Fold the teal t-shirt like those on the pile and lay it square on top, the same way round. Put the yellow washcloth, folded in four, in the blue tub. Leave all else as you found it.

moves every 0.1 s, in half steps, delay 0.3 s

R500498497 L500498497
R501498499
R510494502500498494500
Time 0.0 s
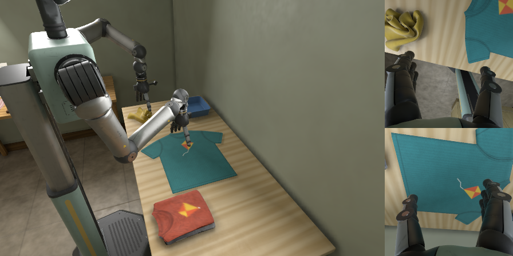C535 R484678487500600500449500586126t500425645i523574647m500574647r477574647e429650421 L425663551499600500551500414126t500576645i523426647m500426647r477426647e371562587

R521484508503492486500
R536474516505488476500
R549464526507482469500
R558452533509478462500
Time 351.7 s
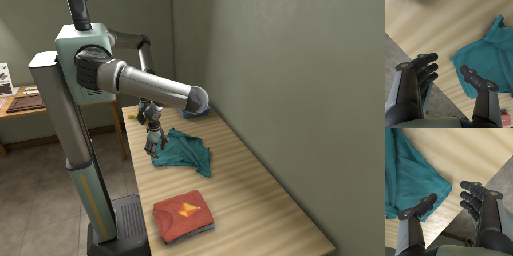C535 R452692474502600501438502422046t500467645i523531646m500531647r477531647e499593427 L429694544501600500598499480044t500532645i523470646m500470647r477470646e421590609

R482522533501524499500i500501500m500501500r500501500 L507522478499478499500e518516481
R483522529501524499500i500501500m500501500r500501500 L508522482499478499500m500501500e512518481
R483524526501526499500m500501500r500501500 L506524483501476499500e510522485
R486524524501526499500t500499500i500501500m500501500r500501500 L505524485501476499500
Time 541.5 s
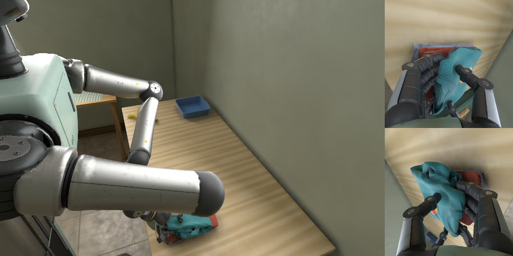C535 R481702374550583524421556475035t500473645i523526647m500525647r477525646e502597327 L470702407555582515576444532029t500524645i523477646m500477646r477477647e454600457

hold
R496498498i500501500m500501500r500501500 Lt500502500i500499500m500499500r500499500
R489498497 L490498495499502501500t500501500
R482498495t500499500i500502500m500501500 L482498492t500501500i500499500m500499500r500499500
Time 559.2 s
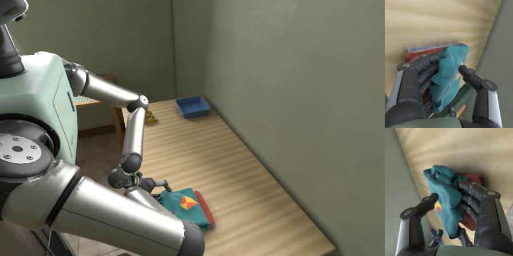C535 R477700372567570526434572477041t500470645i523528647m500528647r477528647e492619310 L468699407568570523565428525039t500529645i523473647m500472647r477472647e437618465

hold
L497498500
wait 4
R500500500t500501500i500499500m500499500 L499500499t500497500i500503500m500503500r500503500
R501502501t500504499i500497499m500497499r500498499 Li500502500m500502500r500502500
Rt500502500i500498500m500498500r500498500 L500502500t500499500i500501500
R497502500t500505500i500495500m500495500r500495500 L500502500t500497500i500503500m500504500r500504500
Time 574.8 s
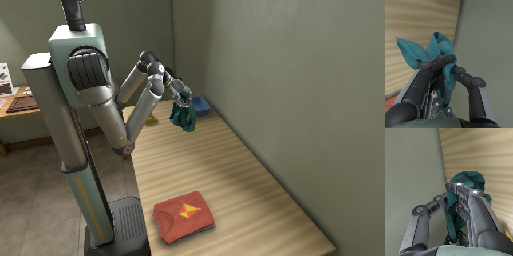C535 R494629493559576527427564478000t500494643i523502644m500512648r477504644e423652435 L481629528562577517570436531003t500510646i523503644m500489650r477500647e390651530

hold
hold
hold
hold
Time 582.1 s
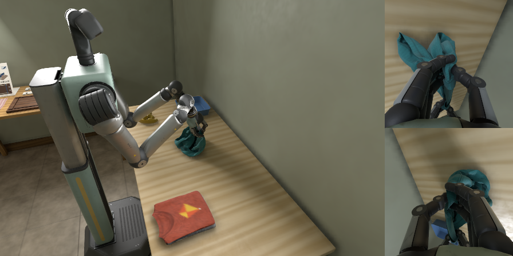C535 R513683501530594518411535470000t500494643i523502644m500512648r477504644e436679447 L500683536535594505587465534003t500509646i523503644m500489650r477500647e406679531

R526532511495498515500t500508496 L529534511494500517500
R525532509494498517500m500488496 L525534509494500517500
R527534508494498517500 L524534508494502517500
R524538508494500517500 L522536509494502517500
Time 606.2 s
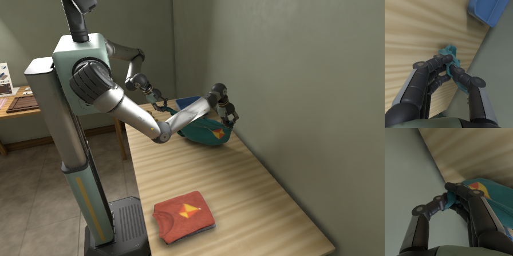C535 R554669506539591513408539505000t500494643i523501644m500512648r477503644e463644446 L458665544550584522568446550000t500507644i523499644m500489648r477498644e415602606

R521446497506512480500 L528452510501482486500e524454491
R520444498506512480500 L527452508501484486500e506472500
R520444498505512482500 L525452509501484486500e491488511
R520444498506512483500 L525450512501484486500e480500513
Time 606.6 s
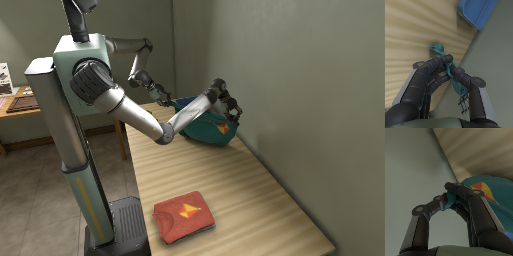C535 R559659506551585513414550513000t500494643i523501644m500512648r477503644e467642441 L464656547555579528557440557000t500507644i523499644m500489648r477498644e425587602

R520444498506512483500 L524450511501484486500e480506516
R519444496505510482500 L525450509501484486500e481512512
R519444496505510482500 L524450508501484486500e488508508
R519448496505510485500 L521450508501484486500
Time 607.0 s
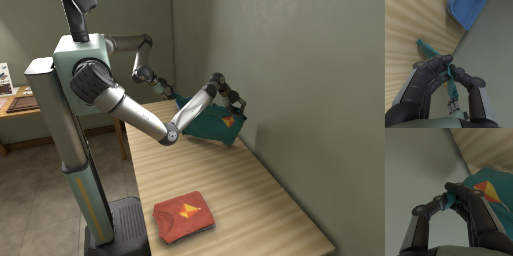C535 R564647506563577511423560523001t500494643i523501644m500512648r477503644e473638437 L471646549559573535543435563000t500507644i523499644m500489648r477498644e422585605

R516452496503510486500 L520454506501486486500
R510460496503508489500 L516464494500490489500e491532502
R507470496503506492500 L510474488499494493500e461598508
R503480497502504493500 L503484506500494494500e436622507
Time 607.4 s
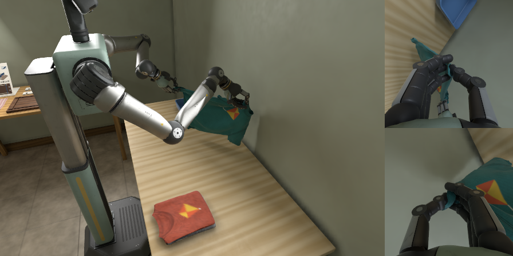C535 R569636506572568508433567531001t500494643i523501644m500512648r477503644e479632433 L476635552561567542528431567000t500507644i523499644m500489648r477498644e422584605

R500488500 L498490515e450578505
L495496510501498499500e479530501
hold
hold
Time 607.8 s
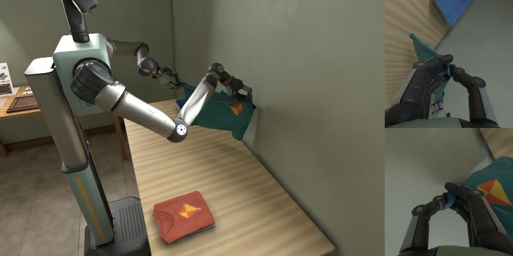C535 R570630505577564506438571534001t500494643i523501644m500512648r477503644e481630432 L479630552562564546521430569000t500507644i523499644m500489648r477498644e413603606

hold
hold
hold
R497492497 L496494498
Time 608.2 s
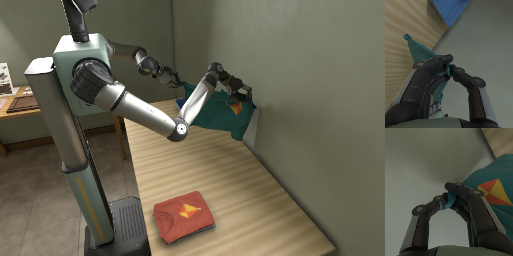C535 R571630505577564506438571534001t500494643i523501644m500512648r477503644e481630432 L479630553562563546520430569000t500507644i523499644m500489648r477497644e412603606

R500480497e500482503 L496480498e499484501
R500464497e500464503 L497464497e499466501
R497456497e501454501 L497456497e497456500
R497460497e500456500 L494460497e497460500
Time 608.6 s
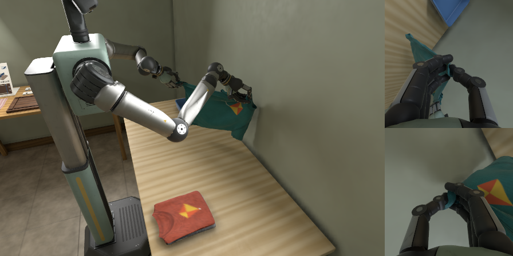C535 R570629505577564506438571534001t500494643i523501644m500512648r477503644e481628432 L479629553562563546520430569000t500507644i523499644m500489648r477497644e412602607

R500470497e501466501 L496470498e497470500
R500486497
hold
hold
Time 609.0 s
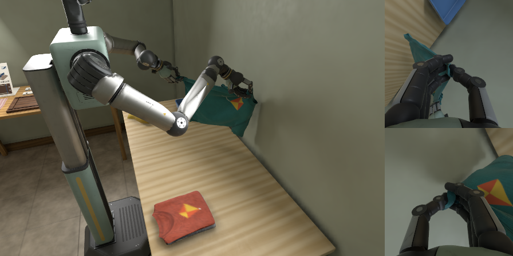C535 R570620505577564507438571534001t500494643i523501644m500512648r477503644e481619432 L479620553562563546520430569000t500507644i523499644m500489648r477497644e412593607

hold
hold
hold
R497498497
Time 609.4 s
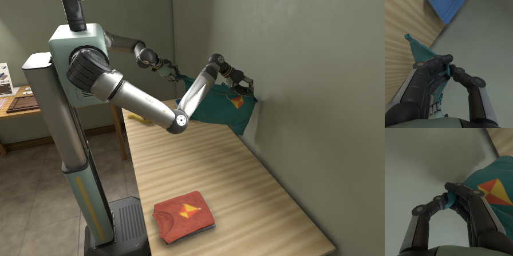C535 R571620505577564506438571534001t500494643i523501644m500512648r477503644e481619432 L479620553562563546521430569000t500507644i523499644m500489648r477497644e412593607

hold
hold
hold
hold
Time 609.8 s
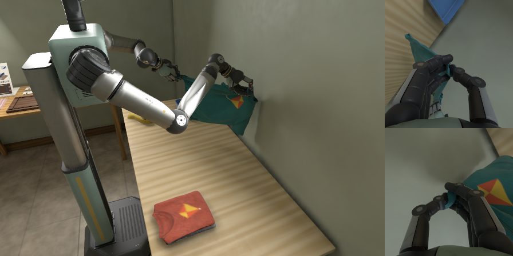C535 R570620505577564506438571534001t500494643i523501644m500512648r477503644e481619432 L479620553562563546521430569000t500507644i523499644m500489648r477497644e412593607

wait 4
B497497506
B492490518
B485481532
B478472545
B473465556
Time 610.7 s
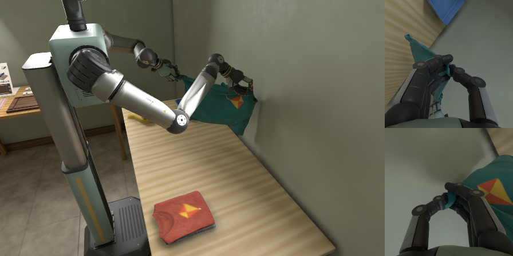C535 R569620509576564508437571533001t500494643i523501644m500512648r477503644e481619432 L477620554561564547519430569000t500507644i523499644m500489648r477497644e408593605

B470460564
B468456571
B467455573
B467456573
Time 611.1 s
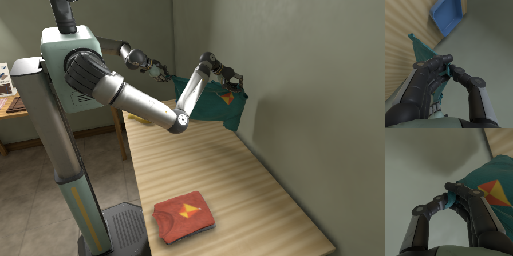C535 R555619521574564520433571522001t500494643i523501644m500512648r477503644e481620432 L457620551553563557507430571000t500507644i523499644m500489648r477497644e382593591

B469458568
B472462562
B476468553
B481475542
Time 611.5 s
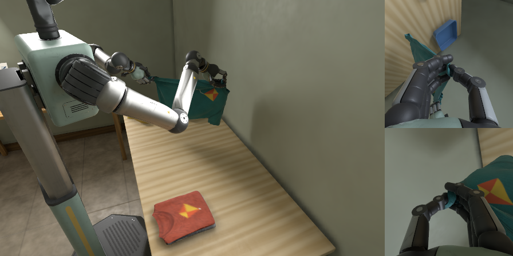C535 R535620535568564536430571507001t500494643i523501644m500512648r477503644e482619433 L432620543539563567492430571000t500507644i523499644m500489648r477497644e350593567

B487484528
L499500501 B494493513
hold
hold
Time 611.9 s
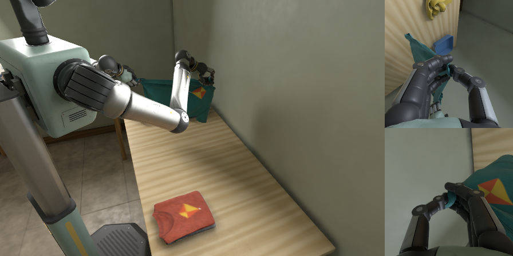C535 R522620541563564544429571498001t500494643i523501644m500512648r477503644e482619433 L419620536530563571483430569000t500507644i523499644m500489648r477497644e334593549

hold
hold
hold
hold
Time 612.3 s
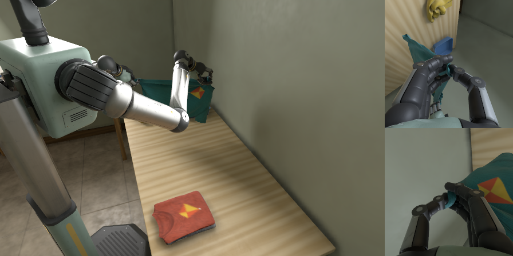C535 R522620543563564545429571498001t500494643i523501644m500512648r477503644e482619434 L419620537530564571483430570000t500507644i523499644m500489648r477497644e334593548

hold
hold
hold
hold
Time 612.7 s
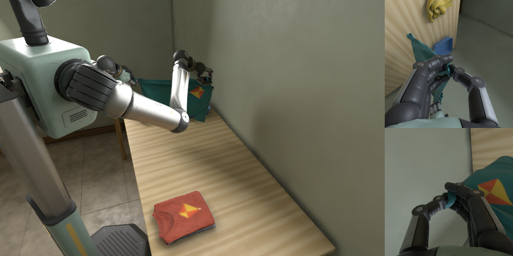C535 R522620542563564545429571498001t500494643i523501644m500512648r477503644e482619433 L418620536530563571483430569000t500507644i523499644m500489648r477497644e334593548

R499498496
hold
hold
R500498497
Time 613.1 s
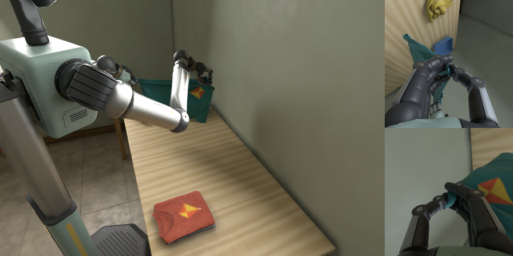C535 R521620542563564545429571498001t500494643i523501644m500512648r477503644e482619433 L419620536530563571483430569000t500507644i523499644m500489648r477497644e334593548

hold
hold
hold
hold
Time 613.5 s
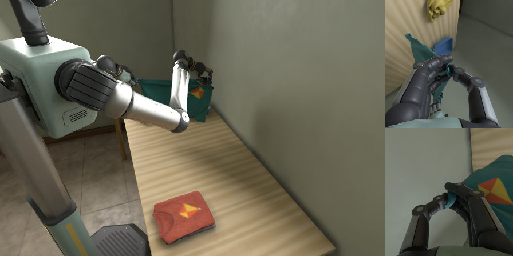C535 R521620542563564545429571498001t500494643i523501644m500512648r477503644e482619433 L419620536530563571483430569000t500507644i523499644m500489648r477497644e334593548

hold
hold
hold
hold
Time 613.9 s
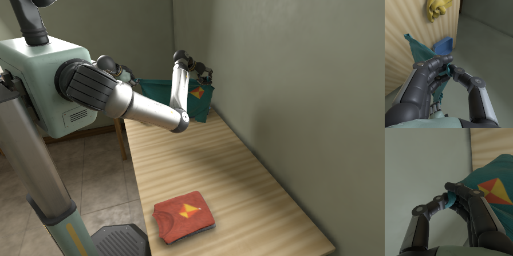C535 R521620542563564545429571498001t500494643i523501644m500512648r477503644e482619433 L419620536530563571483430569000t500507644i523499644m500489648r477497644e334593548

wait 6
L499498496e492530488
Le485550481
Le488544481
Le492534486
Le493530487
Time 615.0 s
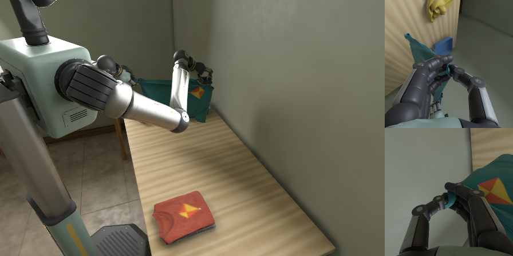C535 R521620542563564545429571498001t500494643i523501644m500512648r477503644e482619433 L419620536530564571483430570000t500507644i523499644m500489648r477497644e332598546

Le493528487
Le495526486
Le495528486
Le496528484
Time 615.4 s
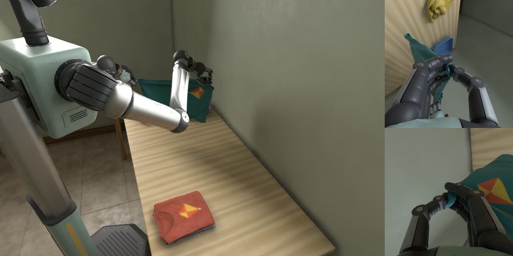C535 R521620542563564545429571498001t500494643i523501644m500512648r477503644e482619433 L419620536530564571483430570000t500507644i523499644m500489648r477497644e331604544

Le496526484
L499498499e496526484
Le496528481
Le496528481
